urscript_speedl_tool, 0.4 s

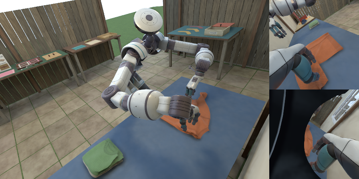R 195 618 522, 1 100 1, 74 -2 68, 41, tips 22 27 153, 30 89 154, 6 89 154. L 345 743 915, 0 100 0, 69 0 73, 42, tips 22 -27 153, 30 -89 155, 6 -89 154. Base. Camera 828, -8 56 83, 99 15 0

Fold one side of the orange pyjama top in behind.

speedl(in_tool([-0.001, -0.005, -0.004, 0.03, 0.01, 0.00]), a=5) # right
rq_move(167) # right
set_thumb([0.000, 0.000, 0.000]) # right
set_index([0.000, 0.000, 0.000]) # right
set_middle([0.000, 0.000, 0.000]) # right
speedl(in_tool([-0.015, 0.019, 0.018, 0.01, 0.00, 0.00]), a=5) # left
rq_move(165) # left
set_thumb([0.000, 0.000, 0.000]) # left
set_index([0.000, 0.000, 0.000]) # left
set_middle([0.000, 0.000, 0.000]) # left
set_base([0.000, 0.000, 0.000])
